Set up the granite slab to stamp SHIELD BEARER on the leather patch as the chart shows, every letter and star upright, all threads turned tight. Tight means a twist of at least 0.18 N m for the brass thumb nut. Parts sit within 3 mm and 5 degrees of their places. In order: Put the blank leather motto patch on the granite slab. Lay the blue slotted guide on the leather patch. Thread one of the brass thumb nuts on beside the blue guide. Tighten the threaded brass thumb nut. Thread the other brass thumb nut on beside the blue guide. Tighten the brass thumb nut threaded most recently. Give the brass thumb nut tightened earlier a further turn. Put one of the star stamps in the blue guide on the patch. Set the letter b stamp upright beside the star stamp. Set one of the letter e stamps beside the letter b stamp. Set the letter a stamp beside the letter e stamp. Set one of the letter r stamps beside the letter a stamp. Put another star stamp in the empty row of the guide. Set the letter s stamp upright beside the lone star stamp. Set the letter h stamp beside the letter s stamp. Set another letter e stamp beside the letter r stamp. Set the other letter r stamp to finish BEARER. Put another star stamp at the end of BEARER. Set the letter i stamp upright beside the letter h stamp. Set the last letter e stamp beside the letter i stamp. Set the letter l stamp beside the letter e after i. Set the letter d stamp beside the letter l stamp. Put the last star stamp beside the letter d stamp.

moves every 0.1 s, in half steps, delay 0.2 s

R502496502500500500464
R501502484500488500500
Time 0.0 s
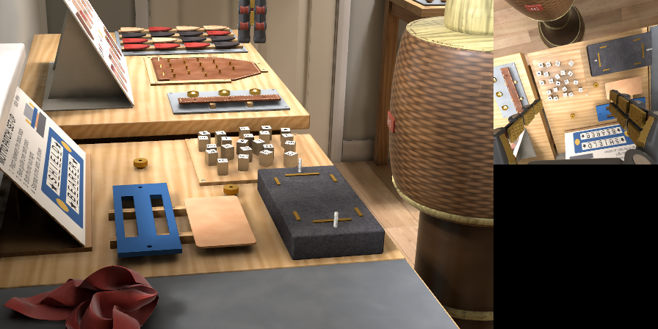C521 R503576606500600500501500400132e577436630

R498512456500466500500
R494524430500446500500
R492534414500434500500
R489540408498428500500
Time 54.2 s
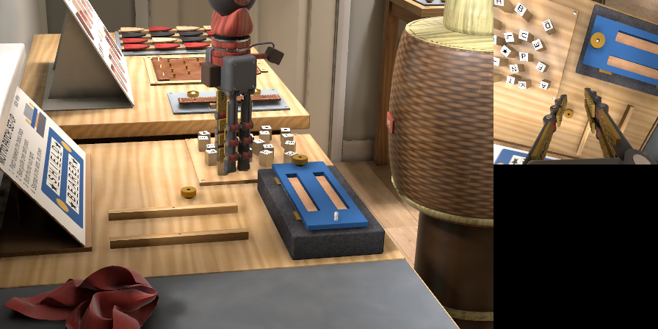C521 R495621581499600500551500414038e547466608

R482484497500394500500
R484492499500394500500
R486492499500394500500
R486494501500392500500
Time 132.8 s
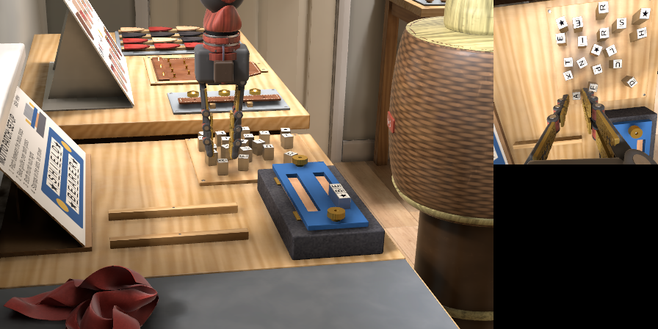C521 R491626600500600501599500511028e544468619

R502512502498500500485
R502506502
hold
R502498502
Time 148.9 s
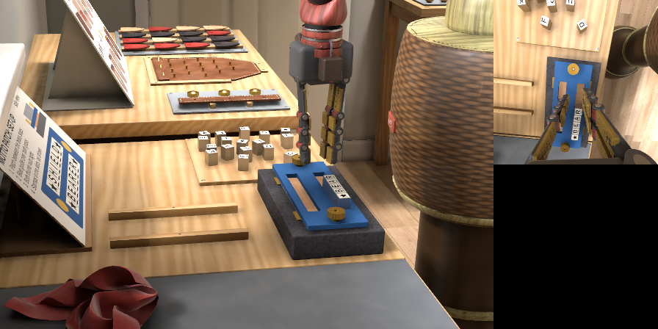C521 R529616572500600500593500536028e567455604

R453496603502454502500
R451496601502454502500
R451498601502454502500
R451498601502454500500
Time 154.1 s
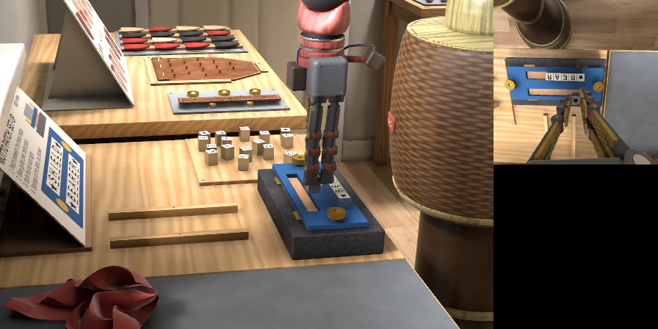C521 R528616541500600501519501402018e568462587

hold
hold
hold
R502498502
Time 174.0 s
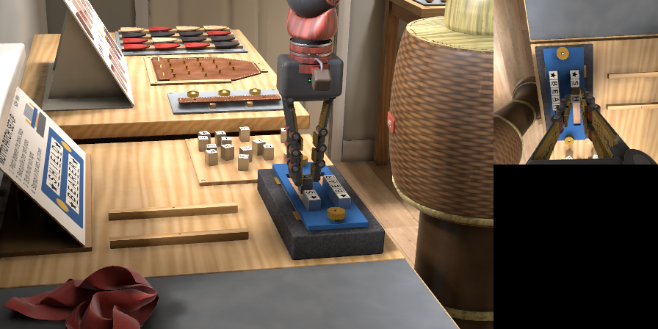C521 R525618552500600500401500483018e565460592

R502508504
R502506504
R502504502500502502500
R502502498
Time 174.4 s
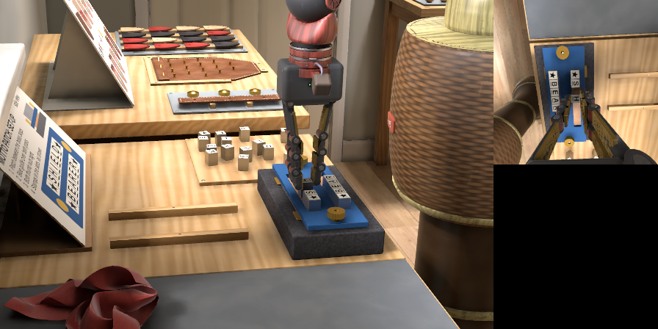C521 R525619552500600500401500483018e565461591

R503500488500502500500
R505498480
R503498482
R503502484498496500500
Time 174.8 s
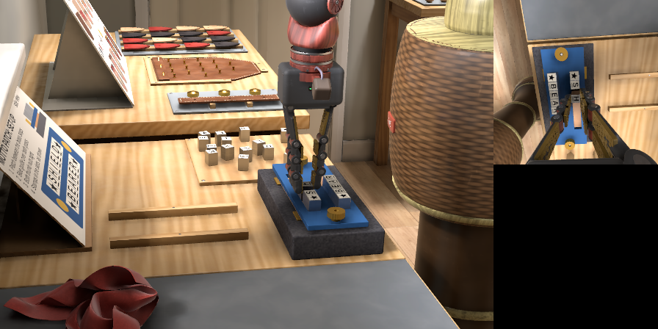C521 R525620551500600501401500485018e564462590

R504504494
R502500502
hold
hold
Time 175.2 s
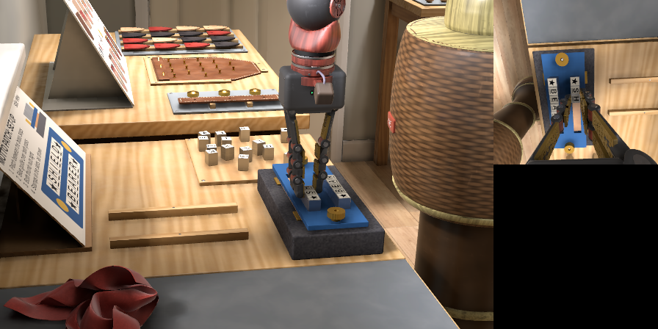C521 R525621548500600501401500483018e565463588

R502500500500500500510
hold
hold
hold
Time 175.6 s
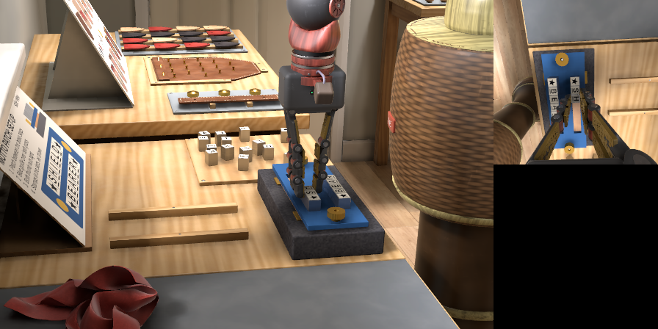C521 R525621548500600501401500483018e564463588

hold
hold
hold
hold
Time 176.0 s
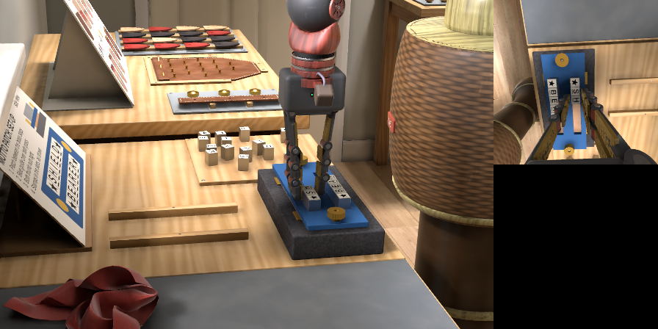C521 R525622548500600501401500483028e564464588

R499484510498500500500
R491466522
R478460545
R466476574
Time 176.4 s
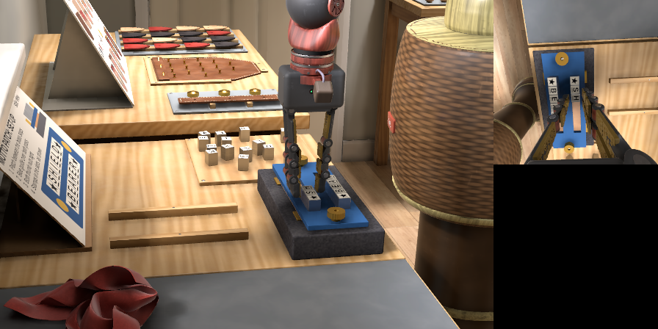C521 R525620549500600500401500483028e564463589

R455492590
R453498595
R453498595
R455498596
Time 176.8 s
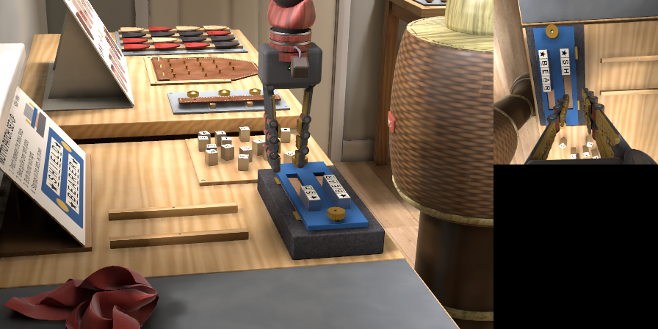C521 R515616567500600500401500483028e560458601

R455498594
R453498595
R453496595
R453496597
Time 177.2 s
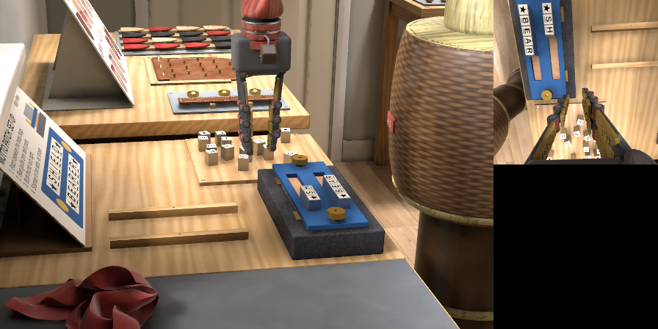C521 R506616584500600499401500483028e556458609

R453498597
R451498595
R451498595
R453498595
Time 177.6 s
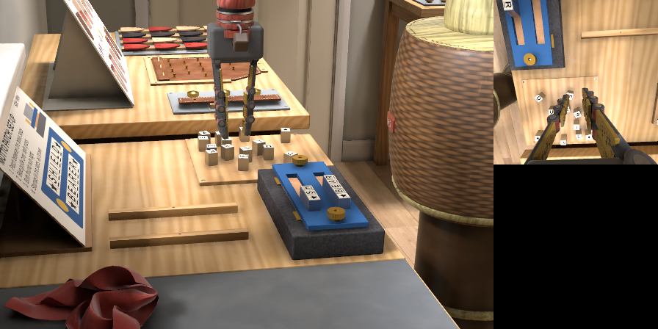C521 R495616604500600499401500483028e550458621

R455500594
R453506593
R464524574
R478548541
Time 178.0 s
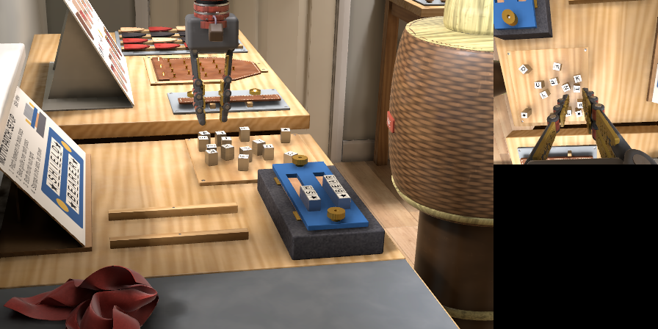C521 R483617626500600500401500483028e543461634

R495550514
R502526502
R500502500500498502500
hold
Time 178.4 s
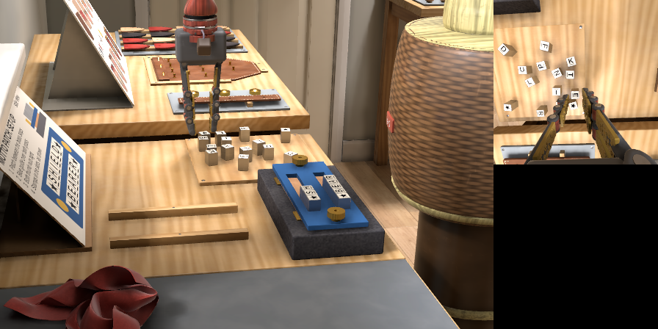C521 R480625632501600500401501483028e537467637

hold
hold
R504506502
R506514502
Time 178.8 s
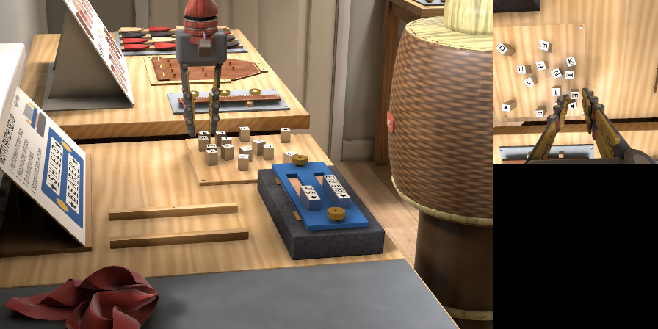C521 R480625632500600500402500482028e537468637

R506518502
R502514502500500500485
R502508502
R502504502
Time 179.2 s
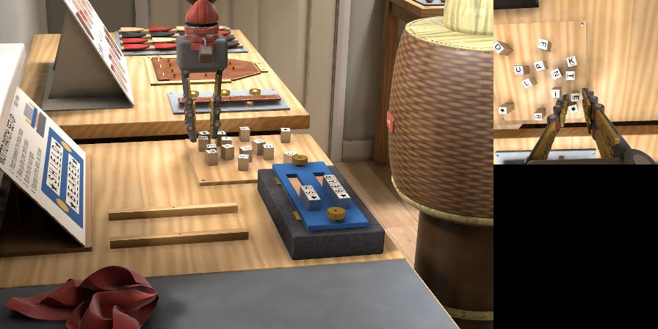C521 R481629632500600500402500482028e536470637

hold
hold
hold
hold
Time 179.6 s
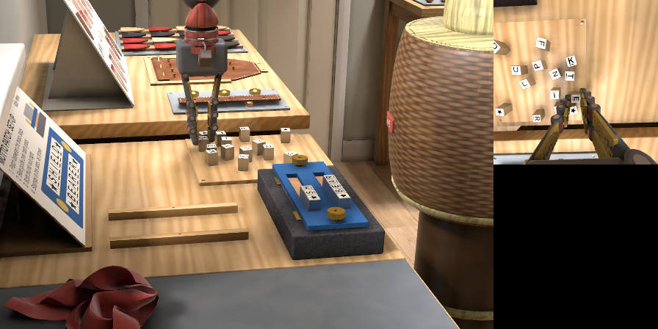C521 R481630632500600500402500482019e535471637

R502496502500500502493
R502496502500500502504
hold
hold
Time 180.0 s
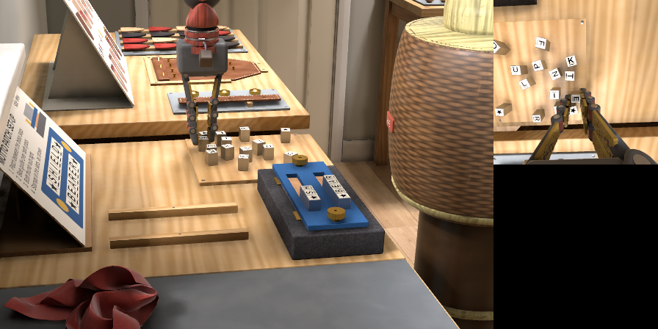C521 R481630632500600500402500482018e535471637

hold
hold
R502496502
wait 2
R502466502
R504434502
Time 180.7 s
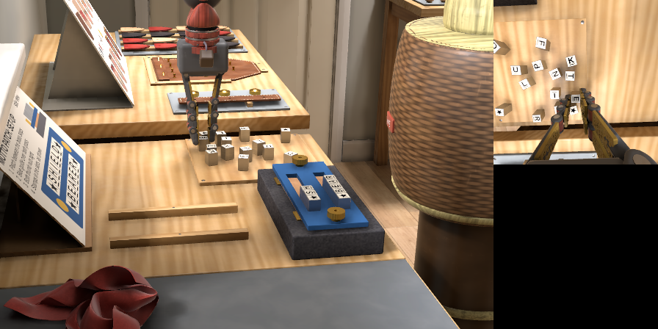C521 R481630632500600500402500482018e535471637

R510410491
R525412477
R542438452500502498500
R557470431
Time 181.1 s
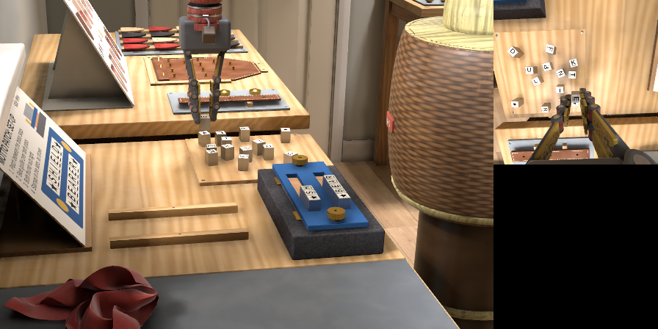C521 R482617630499600500402499482018e541463637

R566492421
R566496419
R568498420
R568496420
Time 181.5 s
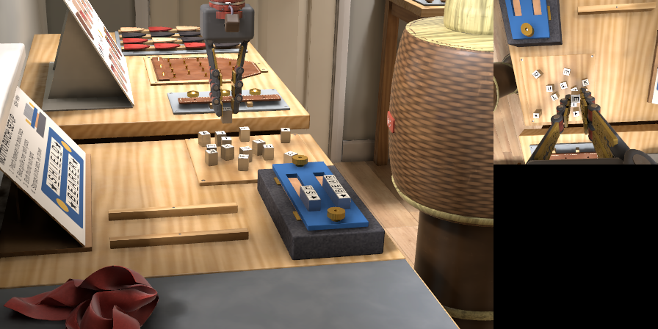C521 R494611616499600501401500483018e551455630

R570496420
R568498420
R568498420
R568498420
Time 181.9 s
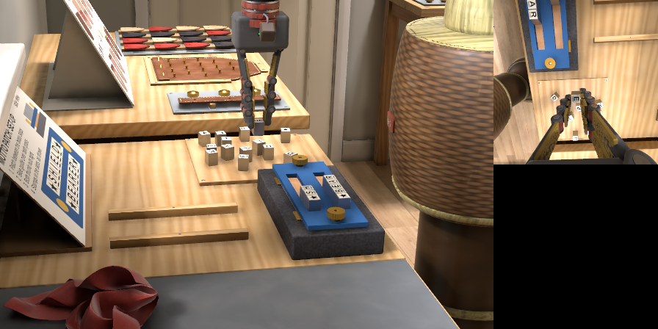C521 R509611599499600501401500483018e558452620

R568496418
R568496418
R568498420
R564504425
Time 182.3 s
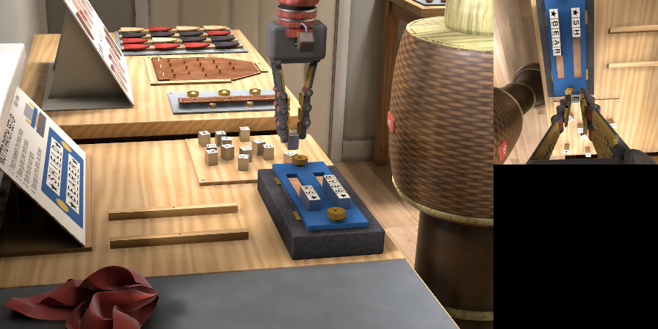C521 R523611581499600501401500483018e566451611

R543524450
R521540477
R506530496
R502510502
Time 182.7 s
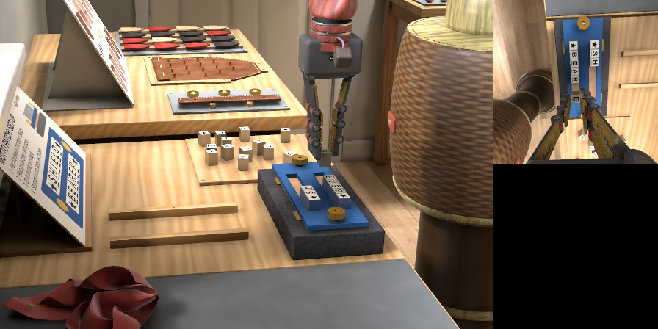C521 R534616568500600501401500483018e570454601

hold
hold
hold
R500496500
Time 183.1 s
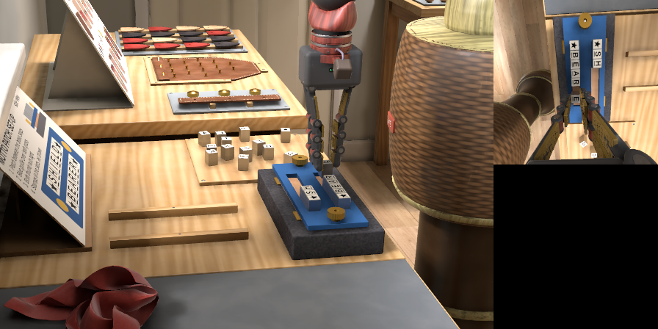C521 R534618568500600500401500483018e569455600

R498496500
hold
hold
hold
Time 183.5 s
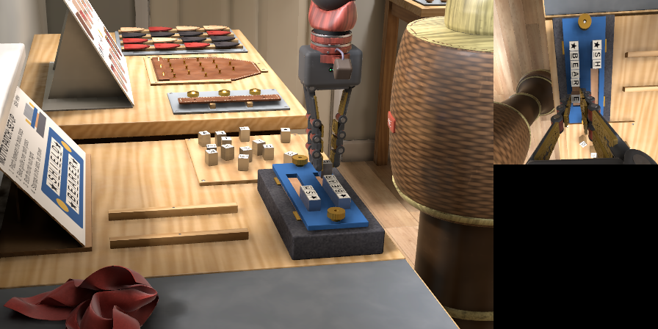C521 R534618568500600500401500483018e569455600

R500500500
R498506500502500498500
R498508500
R500506502500500500500
R502504502
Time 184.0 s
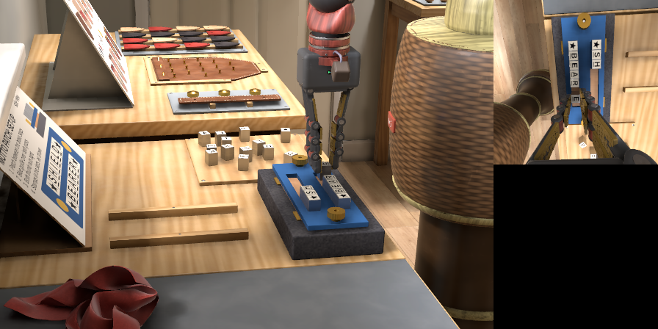C521 R533619568501600501401501483018e568456599

R502504500500502500500
R503506490500504500500
R505506480
R509508484500500500500
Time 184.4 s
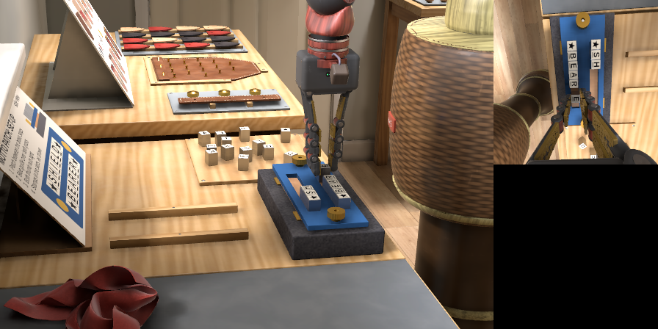C521 R533619567501600501401501484018e568457599

R510508491500496498500
R508510500
R506512500
hold
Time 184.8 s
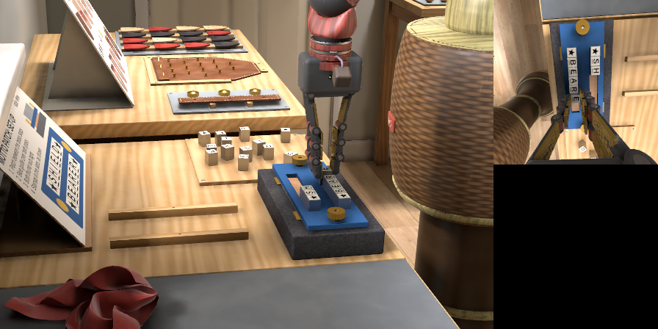C521 R534620564500600501401500483018e568457597

R506512500
hold
hold
R504500502498498500500
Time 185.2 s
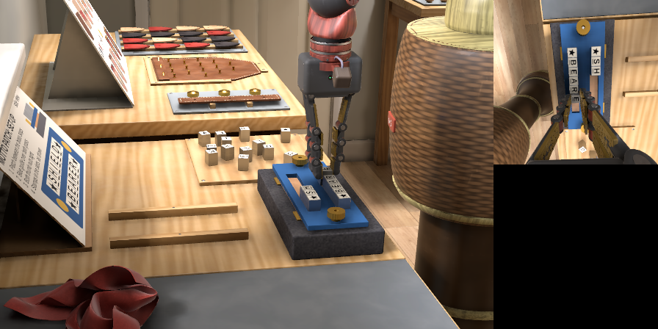C521 R534620564501600501401501483019e568458596

R500490504498496500500
R501484514
R501482524
R501488524
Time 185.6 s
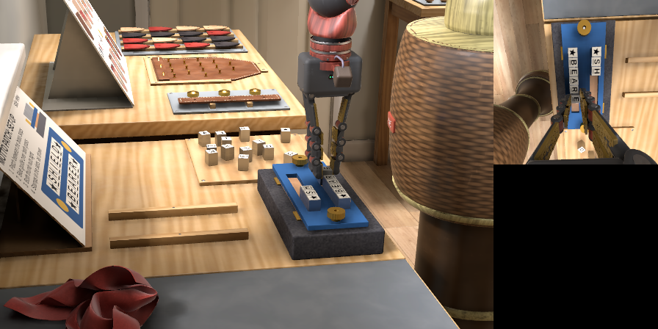C521 R534619564500600500402501482018e568457597

hold
R502498502502500500500
hold
hold
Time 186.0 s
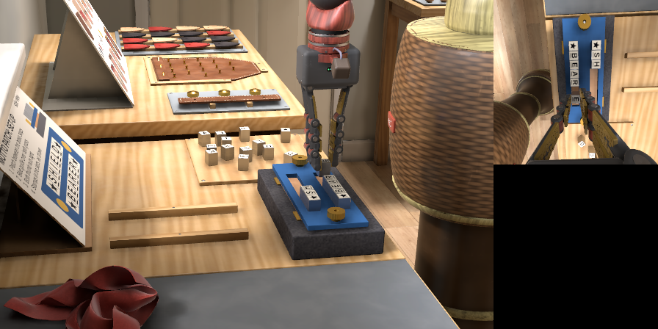C521 R533618568501600500402501482018e569455600

hold
hold
R502496504
R504496506
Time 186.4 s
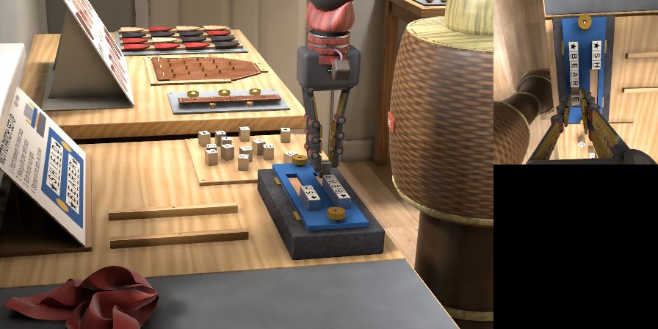C521 R534618567501600501402501482018e569455599

hold
hold
hold
R500502500502500494500
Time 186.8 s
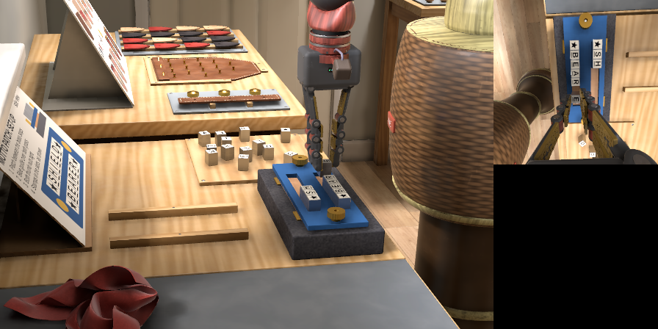C521 R534618568501600501402501482018e569455600

R500506500503502488500
R500508500
R502506502
R504504504
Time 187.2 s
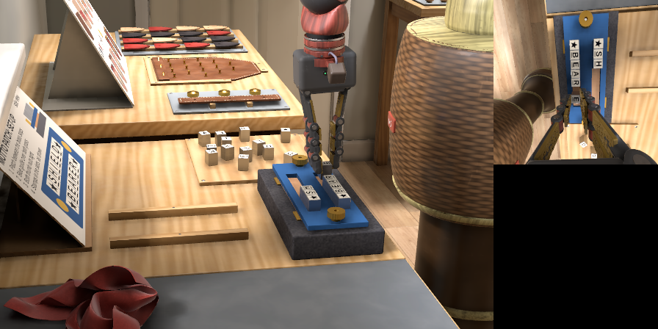C521 R534619568506600503402506483018e567457599

R502502500498502500500
R503500490500504500500
R505498480
R507498482500500500500
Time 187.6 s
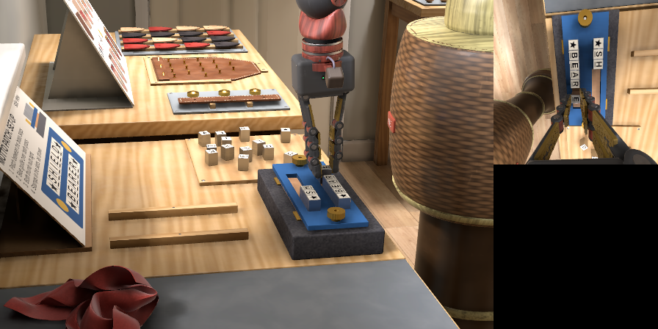C521 R534621567506600502402507484018e565458598

R509502488498496500500
R506502500
R504502502
hold
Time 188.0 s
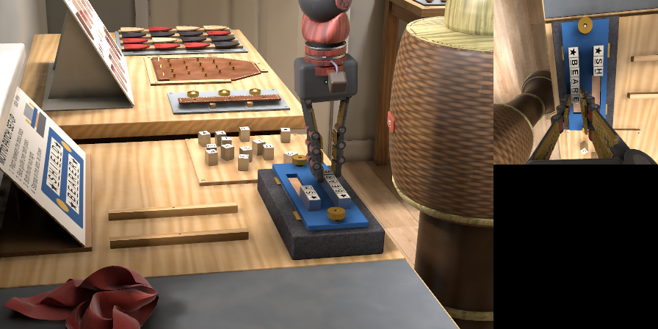C521 R534621564506600503402506483018e566459596

R504500502
hold
hold
R504498502500500498510
hold
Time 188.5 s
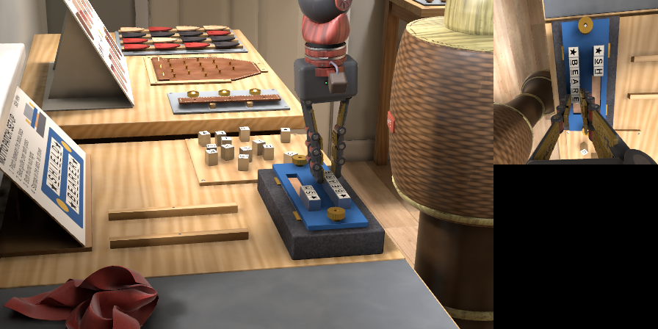C521 R534621564506600502402506483018e566459596

hold
hold
hold
hold
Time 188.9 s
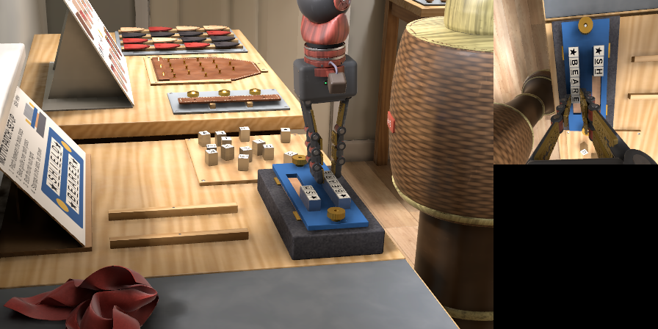C521 R534622564506600502402507483021e566459596

hold
hold
R499486510498500504500
R493464524497498512500
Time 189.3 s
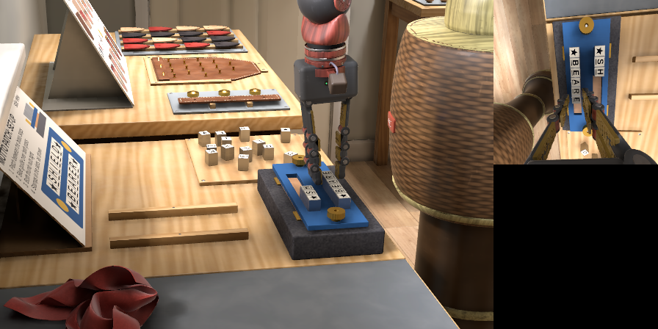C521 R535622564507600502402507483029e565460596

R483460551495500512500
R472474582
R463492602500500502500
R457498606
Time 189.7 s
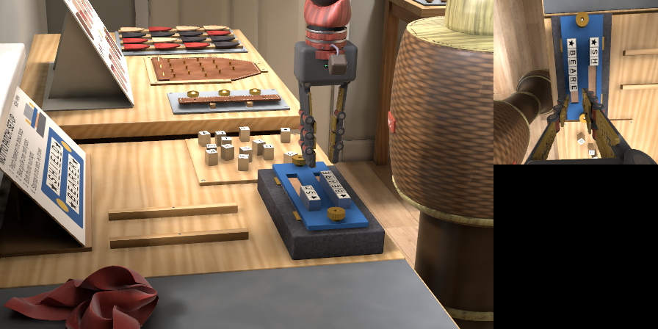C521 R532616572500600499401500483029e569454602

R459498604
R463498604
R463498606
R461498606
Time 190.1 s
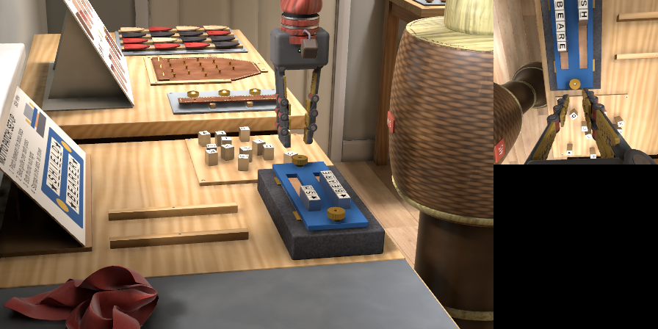C521 R523616594500600499402500483029e564453614

R461498606
R461498606
R461496606
R461496606502502500500
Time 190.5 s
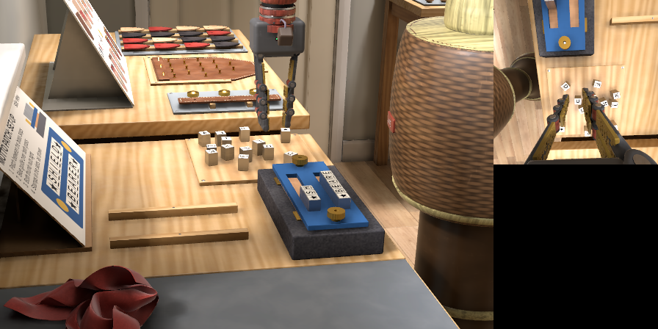C521 R514616616500600499402500483029e559453627

R461500604
R459506604
R468524584
R480548549
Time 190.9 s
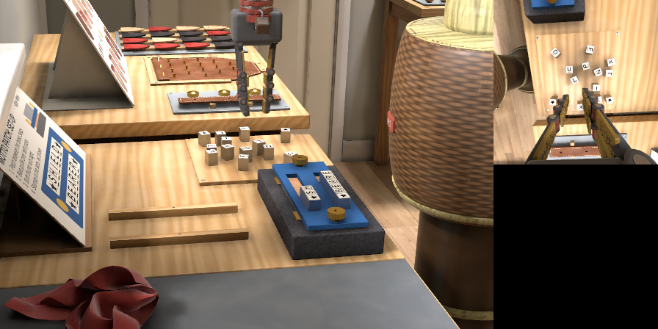C521 R505616638500600499401500484029e554454639

R495552520
R500528504
hold
hold
